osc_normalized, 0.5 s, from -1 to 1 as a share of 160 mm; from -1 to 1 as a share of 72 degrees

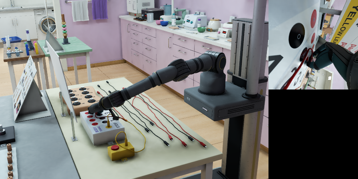R 668 -123 829, -21 -77 -60, 97 -26 0, 10, tips 12 23 104, 12 55 105, 5 37 62. Base. Camera 988 1277 1456, -34 -88 -34, -93 37 -4

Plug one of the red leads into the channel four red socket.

[0.000, 0.000, 0.000, 0.000, 0.000, 0.000, 0.91, 0.003, 0.027, 0.000, 0.006, -0.028, 0.000, 0.000, 0.000, 0.000, 0.000, 0.000, 0.000]
